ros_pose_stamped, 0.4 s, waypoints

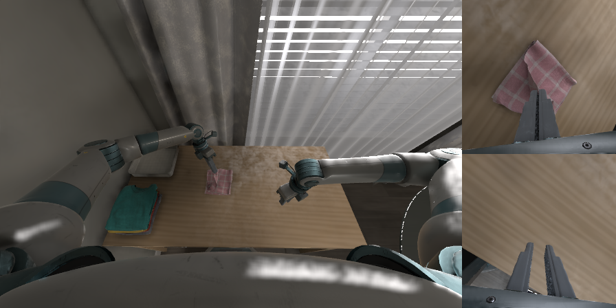R 355 -241 913, 0 0 -100, 42 -91 0, 20. L 548 89 843, -27 -30 -91, -66 -63 40, 2. Base. Head 0 54. Camera 129 -1 1592, 58 0 -82, 0 -100 0
right_pose: {position: {x: 0.3549, y: -0.2405, z: 0.9127}, orientation: {x: -0.976, y: -0.216, z: 0.002, w: 0.000}}
right_gripper: {position: 0.0200}
left_pose: {position: {x: 0.5483, y: 0.0893, z: 0.8425}, orientation: {x: 0.901, y: -0.382, z: -0.067, w: 0.196}}
left_gripper: {position: 0.0017}
base: {forward: 0.0000, left: 0.0000, turn_left: 0.000}
head: {pan: -0.002, tilt: 0.951}

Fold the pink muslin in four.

right_pose: {position: {x: 0.3548, y: -0.2405, z: 0.9127}, orientation: {x: -0.976, y: -0.216, z: 0.002, w: 0.000}}
left_pose: {position: {x: 0.5650, y: 0.1083, z: 0.8259}, orientation: {x: 0.883, y: -0.415, z: -0.075, w: 0.205}}
left_gripper: {position: 0.0004}
base: {forward: 0.0001, left: -0.0001, turn_left: 0.000}
